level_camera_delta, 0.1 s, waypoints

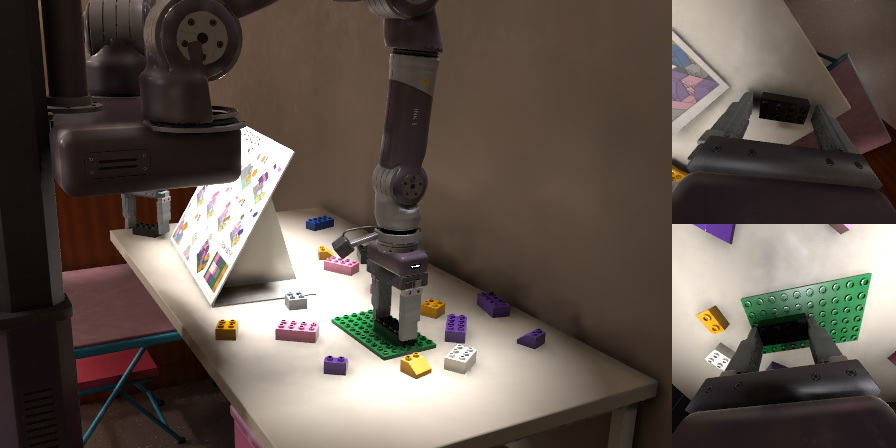R 98 449 1044, 0 100 1, -49 0 87, 62. L -423 459 1604, 0 100 0, -91 0 41, 83. Base. Camera 481, 0 27 96, 100 -2 0

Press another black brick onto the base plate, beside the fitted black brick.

R499512499500500500490 L500500500500500500452 B500500500
